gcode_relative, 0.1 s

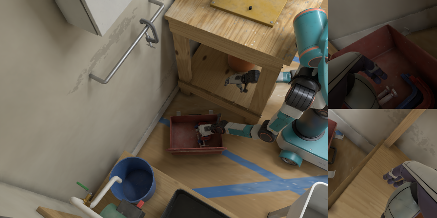R 520 -1 295, 0 0 -100, 100 0 0, 93, tips 15 -10 122, 21 103 119, 4 105 123, -13 105 119, -28 101 98. L 588 290 99, 17 -17 -97, -85 -53 -6, 58, tips 14 -4 121, 24 -77 124, 6 -77 123, -8 -30 76, -18 -31 68. Camera 235 950 2009, 32 -31 -89, -85 -52 -12

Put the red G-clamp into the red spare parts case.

T2 G91 G1 X-1.5 Y-0.3 Z23.5 A-0.5 B-0.4 C0.2 S70.4
T2 M100 (thumb) 1.1 -5.3 1.3
T2 M100 (index) 0.1 -3.4 -0.3
T2 M100 (middle) 0.1 -3.9 -0.1
